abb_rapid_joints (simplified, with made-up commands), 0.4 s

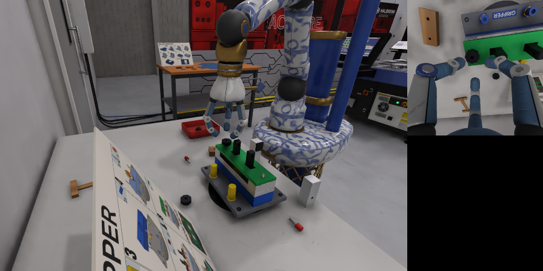R joints -16 18 -11 98 3 64 -31, 500 51 151, 0 0 -100, 82 57 0, 38, tips 0 -27 146, 23 13 147, -24 14 147. Torso joints 488. Base. Camera 899 411 394, -60 -67 -44, -75 66 2
MoveAbsJ [-15.8,17.5,-11.1,98.2,3.4,64.4,-31.2], v10, fine, tool0;
g_MoveTo 38.0;
Set_thumb [0.0,-27.0,146.4];
Set_index [23.1,13.4,146.8];
Set_middle [-23.6,13.7,146.7];
Set_torso [487.6];
Set_base [0.0,0.0,0.0];

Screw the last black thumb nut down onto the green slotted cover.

MoveAbsJ [-14.8,30.6,-11.9,76.9,6.0,73.3,-36.2], v300, fine, tool0;
g_MoveTo 38.3;
Set_thumb [0.0,-26.7,146.7];
Set_index [23.0,13.3,146.7];
Set_middle [-23.7,13.7,146.6];
